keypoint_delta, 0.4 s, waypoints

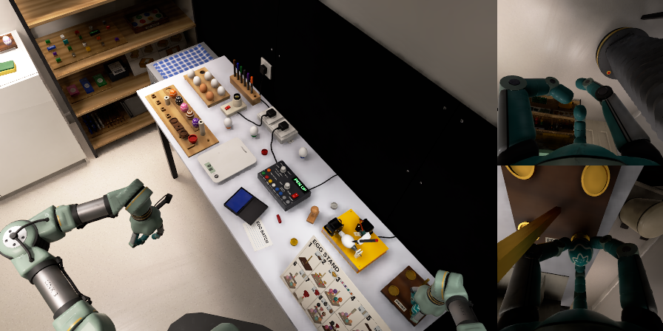R 557 1302 348, 0 100 0, 32 0 -95, 34, tips 0 -24 146, 22 12 146, -22 13 146. L -301 1095 518, 0 100 0, 98 0 -20, 10, tips 0 0 147, 16 -10 109, -17 -10 108. Base. Camera 1362, 0 81 58, 100 0 0

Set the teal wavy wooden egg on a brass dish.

R500510501504500485494499514t500508497i489495496m511494495 L500500500505500499496500501t500500500i500500500m500500500
